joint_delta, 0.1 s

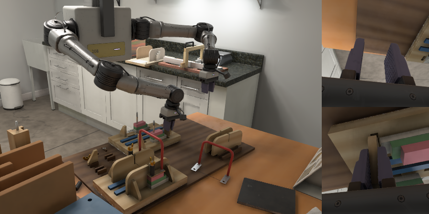R joints 69 -10 -106 67 -103 78 77, 434 141 98, -5 -11 -99, 9 -99 11, 11. L joints 84 72 -100 113 82 -77 -133, 438 390 249, 0 0 -100, 8 -100 0, 33. Torso joints 574. Base. Camera 1436 -668 698, -74 56 -36, 60 80 3

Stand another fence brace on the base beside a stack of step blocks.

R496503498500497496504489 B500500500
